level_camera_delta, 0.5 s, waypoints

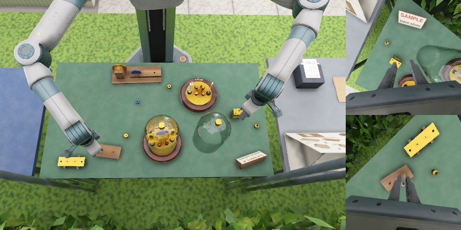R -312 1119 238, -1 100 1, -67 -1 75, 15. L 345 996 365, 0 100 0, -74 0 -67, 42. Base. Camera 1189, 3 94 34, 100 -3 0

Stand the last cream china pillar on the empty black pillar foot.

R509427509500499500485 L526500464 B499499500
